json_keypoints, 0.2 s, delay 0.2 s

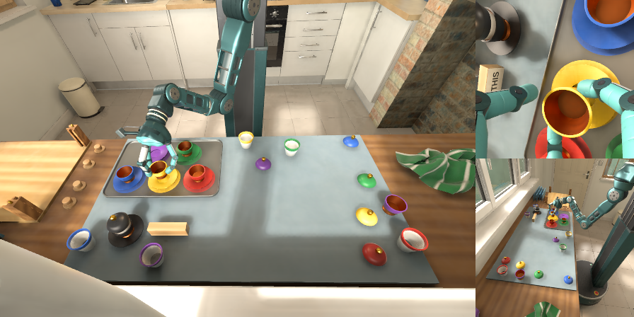R 521 -290 96, 45 -14 -88, -84 26 -47, 53, tips 0 -30 150, 32 19 152, -32 19 152. Base. Camera 947 -1 628, -66 -3 -75, -1 100 -4
{"arm": {"points": [466.8, -273.0, 202.0, 551.7, -299.0, 113.5, 490.3, -280.1, 79.1], "thumb": [0.0, -29.8, 149.6], "index": [32.3, 18.7, 151.8], "middle": [-32.1, 18.5, 152.0]}, "base": [0.0, 0.0, 0.000]}

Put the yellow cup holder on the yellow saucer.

{"arm": {"points": [463.3, -274.8, 200.2, 541.4, -299.3, 107.8, 492.5, -284.0, 80.6], "thumb": [0.0, -29.6, 149.5], "index": [21.6, 12.4, 148.6], "middle": [-21.5, 12.4, 148.8]}}
